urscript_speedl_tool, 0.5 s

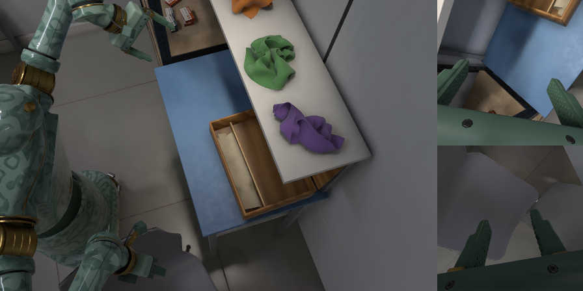R -177 1004 73, 36 93 -9, 91 -37 -20, 50. L -166 794 652, 67 73 10, -62 63 -46, 100. Base. Camera 1144, 0 92 40, 100 0 0

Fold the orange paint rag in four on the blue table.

speedl(in_tool([0.000, 0.000, 0.000, 0.00, 0.00, 0.00]), a=5) # right
rq_move(138) # right
speedl(in_tool([-0.006, -0.094, -0.027, 0.21, 0.06, -0.65]), a=5) # left
rq_move(23) # left
set_base([0.000, 0.000, 0.000])
